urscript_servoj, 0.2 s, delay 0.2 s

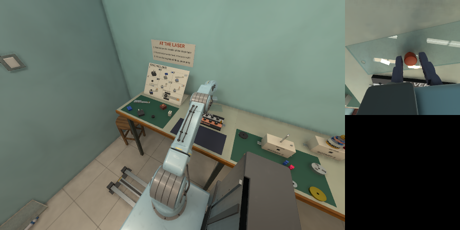R joints 85 68 -5 40 -14 77 -39, 117 -733 25, 5 -12 -99, -95 -32 -1, 32. Torso joints 504. Base. Camera -20 112 647, 36 -64 -68, -87 -49 0
servoj([1.4781, 1.1934, -0.0842, 0.6941, -0.2482, 1.3382, -0.6836])
rq_move(141)
set_torso([0.504])
set_base([0.000, 0.000, 0.0000])

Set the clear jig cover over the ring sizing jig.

servoj([1.4742, 1.1906, -0.0878, 0.7032, -0.2486, 1.3259, -0.6762])
rq_move(254)
